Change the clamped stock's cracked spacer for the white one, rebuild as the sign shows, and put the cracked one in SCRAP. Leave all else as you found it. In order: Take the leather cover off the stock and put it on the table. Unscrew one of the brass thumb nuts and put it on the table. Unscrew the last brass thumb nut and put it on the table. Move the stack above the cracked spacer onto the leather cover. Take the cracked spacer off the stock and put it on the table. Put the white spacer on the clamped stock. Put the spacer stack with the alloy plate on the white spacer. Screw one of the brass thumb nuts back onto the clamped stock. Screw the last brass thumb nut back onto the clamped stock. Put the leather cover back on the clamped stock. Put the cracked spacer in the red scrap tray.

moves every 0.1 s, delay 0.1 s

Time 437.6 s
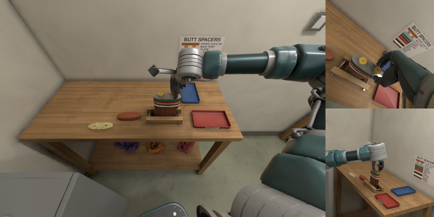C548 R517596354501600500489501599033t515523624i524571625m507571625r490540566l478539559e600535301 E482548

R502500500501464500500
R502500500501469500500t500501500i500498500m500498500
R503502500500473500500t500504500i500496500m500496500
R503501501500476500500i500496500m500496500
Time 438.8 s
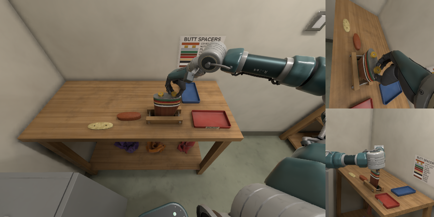C548 R517596354500600500422500563021t515530624i524567625m506564625r490540565l479539559e608542294 E482548

R500500498499525501500t501509498i499494499r500500497e489488509
R500501498500528501500t502509498r500500497l501501497
R500501498500533501500t503510497i499495499m500495498
R500501498499538501500t503511497r500500497
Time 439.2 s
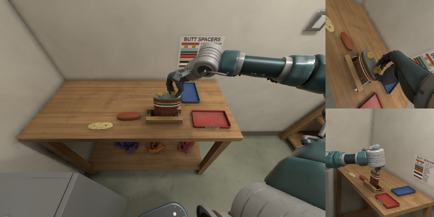C548 R517596354500600500446500584017t514531623i524565625m506562624r490540562l479539556e606539295 E482548

R500501499499544501500t503512497i499494499m500494498r500500497l500500498e467479526
R500502499499549500500l500500498
R500502499499552500500
R500502499498555501500t504512496r500501498l500501498e445481532
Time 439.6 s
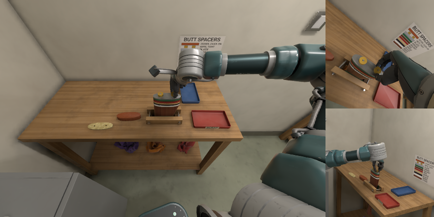C548 R517596354500600500515500599017t514531624i523565625m506562624r490540558l479540553e592531306 E482548

R500502500498556501500
R500502500498556500500
R501501500499556500500r499501499l500501499e449498522
R501502500499556500500e453498517
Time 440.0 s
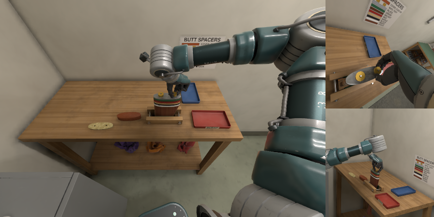C548 R517596354500600500582500557017t513531623i523564625m506561624r491541557l479541551e573526316 E482548

R501502500498556501500e457497513
R502501500498557501500t505513497r500502499
R502501500499557501500e472509511
R503501500499557501500
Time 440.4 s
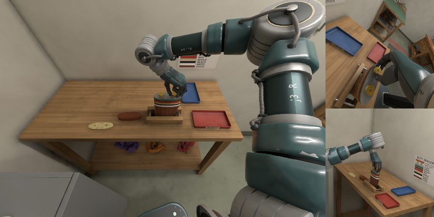C548 R517595354500600500598500479017t514531624i523564625m506561624r490543556l478542551e562526319 E482548

R503501500499557501500
R504501500499557501500e494513506
R504501500499556501500t506514496e501510503
R504501500499556502500e510513502
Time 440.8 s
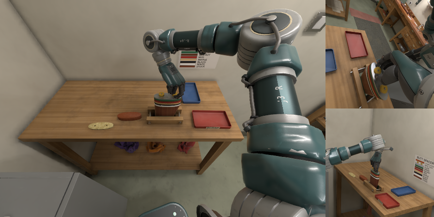C548 R517595354501600501559500420017t514531624i523564625m506561624r490543555l478542550e561529320 E482548

R504501500499557502500
R505500499499557502500
R505500499500557502500
R505501499500557502500
